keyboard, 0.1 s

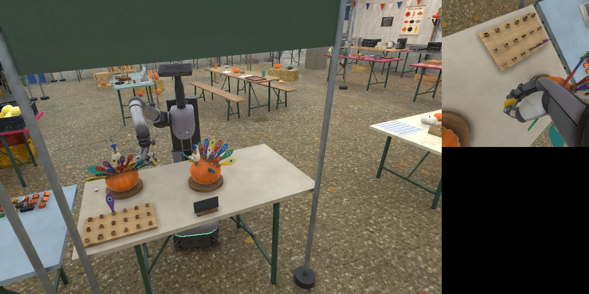R -409 688 1270, 53 79 31, -70 61 -36, 7, tips 12 27 104, 21 48 106, 5 46 105, -9 36 47. Base. Camera 936, -2 43 90, 100 5 0

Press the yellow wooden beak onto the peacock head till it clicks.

> a10 r9 w12 i4 e5 l3 x7
